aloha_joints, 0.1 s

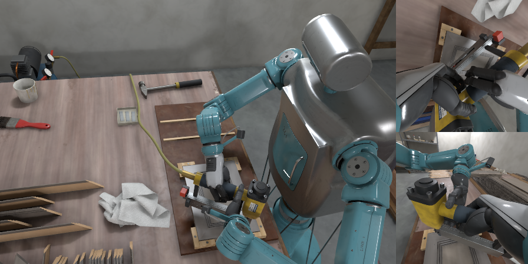R joints 61 4 -52 101 67 -79 29, 381 133 964, -48 28 -83, 55 84 -3, 0, tips 14 44 122, 20 52 122, 5 51 121. L joints 48 56 -39 111 119 -89 106, 360 149 979, -49 -87 0, -3 1 100, 49, tips 15 -7 124, 21 -70 124, 4 -71 123. Torso joints 261. Base. Camera 645 662 1784, -19 -69 -70, -98 19 8
[0.839, 0.983, -0.673, 1.937, 2.070, -1.550, 1.843, 0.51, 0.015, -0.007, 0.124, 0.021, -0.070, 0.124, 0.004, -0.071, 0.123, 1.057, 0.066, -0.909, 1.757, 1.176, -1.387, 0.514, 0.00, 0.014, 0.044, 0.122, 0.020, 0.052, 0.122, 0.005, 0.051, 0.121, 0.261, 0.000, 0.000, 0.000]

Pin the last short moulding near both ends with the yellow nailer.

[0.921, 0.922, -0.684, 1.836, 2.073, -1.613, 1.848, 0.65, 0.015, -0.002, 0.124, 0.021, -0.084, 0.125, 0.004, -0.084, 0.124, 1.114, 0.043, -0.880, 1.655, 1.221, -1.396, 0.452, 0.00, 0.021, 0.067, 0.111, 0.019, 0.034, 0.114, 0.005, 0.049, 0.120, 0.261, 0.000, 0.000, 0.000]
